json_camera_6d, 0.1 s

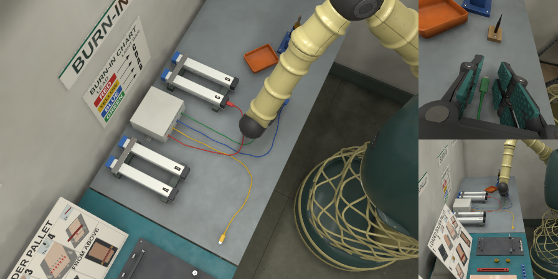R 239 -145 1410, 45 -43 78, 84 50 -20, 26. Camera 1307, -2 -35 -94
{"arm": {"position": [0.239, -0.145, 1.410], "rotation": [0.307, -0.748, -0.588, 0.840, 0.503, -0.201], "gripper": 0.026}}

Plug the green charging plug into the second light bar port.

{"arm": {"position": [0.239, -0.144, 1.411], "rotation": [0.307, -0.748, -0.588, 0.840, 0.503, -0.201], "gripper": 0.016}}
